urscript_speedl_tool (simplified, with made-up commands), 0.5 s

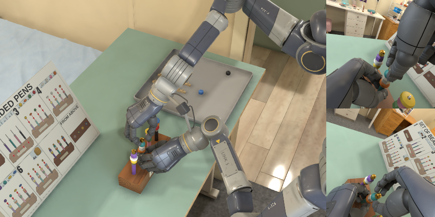R -60 955 854, 1 100 1, -92 1 -38, 16, tips 15 31 124, 24 62 125, 7 63 125, -10 41 65, -22 39 59. L -63 1025 854, -69 57 44, 54 0 84, 5, tips 16 -38 124, 21 -57 125, 4 -59 124, -12 -54 122, -27 -54 109. Base. Camera 1111, 0 70 72, 100 0 0

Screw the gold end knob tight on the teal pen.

right: speedl(in_tool([-0.001, 0.002, -0.001, -0.01, 0.00, -1.33]), a=5)
right: rq_move(214)
right: set_thumb([0.000, 0.000, 0.000])
right: set_index([0.000, -0.002, 0.000])
right: set_middle([0.000, -0.002, 0.000])
right: set_ring([0.000, -0.002, 0.001])
right: set_little([0.000, 0.000, 0.000])
left: speedl(in_tool([0.000, 0.000, 0.001, 0.00, 0.00, 0.00]), a=5)
left: rq_move(255)
left: set_thumb([0.000, 0.000, 0.000])
left: set_index([0.000, 0.000, 0.000])
left: set_middle([0.000, 0.000, 0.000])
left: set_ring([0.000, 0.000, 0.000])
left: set_little([0.000, 0.000, 0.000])
set_base([0.000, 0.000, 0.000])
